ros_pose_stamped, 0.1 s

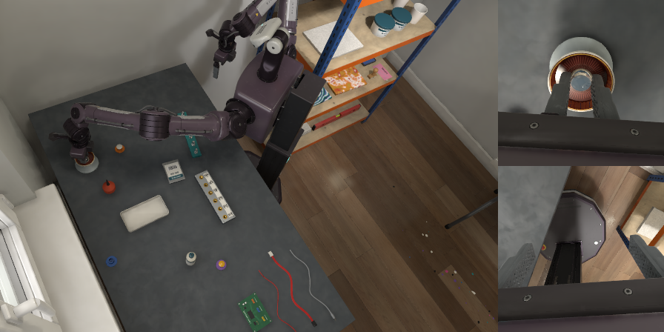R 286 -112 186, 0 0 -100, 0 -100 0, 110. L 536 526 59, 4 3 -100, 45 -89 0, 23. Base. Camera -180 996 1489, 9 -49 -87, -87 -47 18
right_pose: {position: {x: 0.2857, y: -0.1119, z: 0.1857}, orientation: {x: 1.000, y: 0.000, z: -0.001, w: 0.001}}
right_gripper: {position: 0.1100}
left_pose: {position: {x: 0.5356, y: 0.5256, z: 0.0594}, orientation: {x: -0.972, y: -0.232, z: -0.024, w: 0.008}}
left_gripper: {position: 0.0235}
base: {forward: 0.0000, left: 0.0000, turn_left: 0.000}

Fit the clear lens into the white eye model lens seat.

right_pose: {position: {x: 0.2859, y: -0.1122, z: 0.1856}, orientation: {x: 1.000, y: 0.000, z: -0.001, w: 0.001}}
left_pose: {position: {x: 0.5362, y: 0.5257, z: 0.0531}, orientation: {x: -0.972, y: -0.232, z: -0.025, w: 0.008}}
left_gripper: {position: 0.0208}
